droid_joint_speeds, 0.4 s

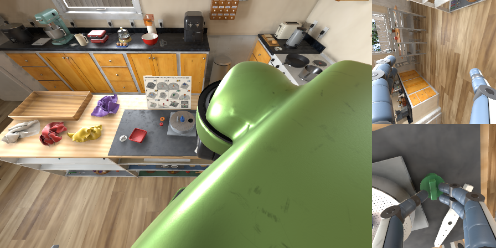R joints 65 21 74 35 -94 92, 340 -668 93, -8 -4 -100, -91 -41 9, 18, tips 0 -19 145, 12 16 147, -12 16 146. L joints 30 -18 140 0 -107 0, 408 407 266, 71 41 -57, -49 -28 -82, 126, tips 0 75 145, 12 -74 147, -12 -74 147. Torso joints 768. Base. Head -54 56. Camera 74 -60 922, 33 -45 -83, -81 -59 0

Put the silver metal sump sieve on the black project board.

[-0.37, -0.08, 0.42, -0.09, -0.16, 0.39, 0.84, 0.000, -0.003, 0.001, 0.000, 0.000, 0.000, 0.000, 0.000, 0.000, 0.00, 0.00, 0.00, 0.00, 0.00, 0.00, 0.00, 0.000, 0.000, 0.000, 0.000, 0.000, 0.000, 0.000, 0.000, 0.000, 0.000, 0.000, 0.000, 0.000, 0.00, 0.00]
